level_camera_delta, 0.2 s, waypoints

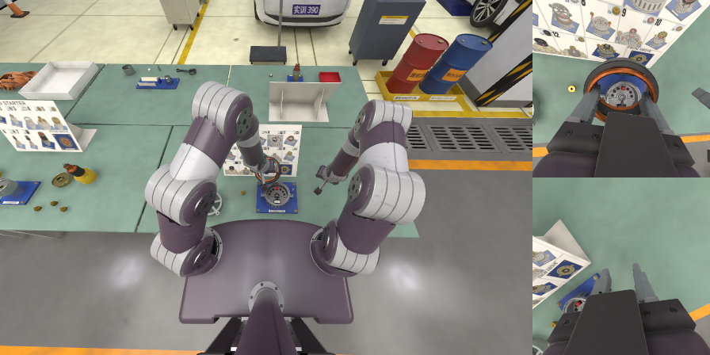R 277 759 404, 10 92 39, 89 10 -45, 41. L 4 697 409, 19 91 36, 98 -17 -9, 73. Base. Head 0 62. Camera 918, 0 88 47, 100 0 0

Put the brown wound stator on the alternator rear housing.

R500500500500500500500 L500497499501500500521 B496496500 E500500
